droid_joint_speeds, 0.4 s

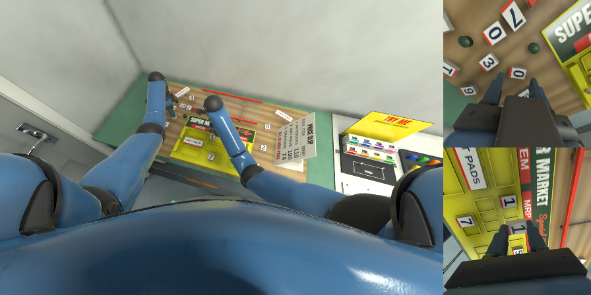R joints -32 26 90 -7 -113 131, 522 29 924, 10 -8 -99, 97 -21 12, 39. L joints 10 47 47 0 -93 -75, 679 323 885, 0 0 -100, -91 -42 0, 54. Torso joints 686. Base. Camera 93 2 1591, 44 1 -90, 3 -100 0

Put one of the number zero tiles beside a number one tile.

[-0.04, 0.18, -0.69, -0.01, 0.09, 0.18, 0.68, 0.00, 0.00, 0.00, 0.00, 0.00, 0.00, 0.43, 0.000, 0.000, 0.000, 0.000]
